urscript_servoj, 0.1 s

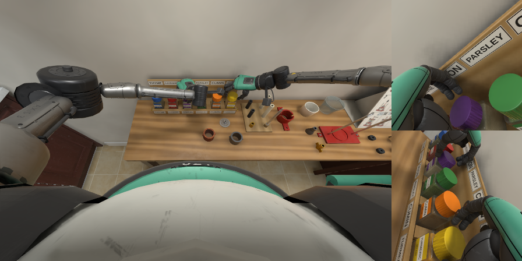R joints 87 50 -126 82 -9 23 70, 520 -190 920, 24 14 -96, 31 93 21, 53, tips 15 12 124, 24 81 125, 7 81 125, -10 40 66, -21 39 60. L joints 69 16 -104 86 17 -87 100, 520 44 923, 21 25 -95, -93 -24 -27, 53, tips 15 -13 125, 24 -81 126, 6 -81 126, -10 -40 66, -21 -39 59. Torso joints 396. Base. Head 0 63. Camera 68 -1 1434, 44 0 -90, 0 -100 0
servoj([1.5170, 0.8692, -2.1907, 1.4259, -0.1568, 0.3946, 1.2300]) # right
rq_move(113) # right
set_thumb([0.015, 0.012, 0.124]) # right
set_index([0.024, 0.081, 0.125]) # right
set_middle([0.007, 0.081, 0.125]) # right
set_ring([-0.010, 0.040, 0.066]) # right
set_little([-0.021, 0.039, 0.060]) # right
servoj([1.2003, 0.2782, -1.8162, 1.4979, 0.2926, -1.5156, 1.7516]) # left
rq_move(114) # left
set_thumb([0.015, -0.013, 0.125]) # left
set_index([0.024, -0.081, 0.126]) # left
set_middle([0.006, -0.081, 0.126]) # left
set_ring([-0.010, -0.040, 0.066]) # left
set_little([-0.021, -0.039, 0.059]) # left
set_torso([0.396])
set_base([0.000, 0.000, 0.0000])
set_head([-0.0016, 1.1000])

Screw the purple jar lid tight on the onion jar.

servoj([1.4392, 0.7153, -2.1250, 1.0872, -0.2024, 0.8733, 1.0508]) # right
set_index([0.024, 0.080, 0.125]) # right
set_ring([-0.010, 0.040, 0.065]) # right
set_little([-0.021, 0.040, 0.060]) # right
servoj([1.1380, 0.0927, -1.6962, 1.2089, 0.4038, -1.7206, 1.8500]) # left
rq_move(113) # left
set_index([0.025, -0.081, 0.126]) # left
set_middle([0.006, -0.082, 0.126]) # left
set_ring([-0.010, -0.041, 0.065]) # left
set_little([-0.021, -0.039, 0.060]) # left
set_base([0.000, 0.000, -0.0004])
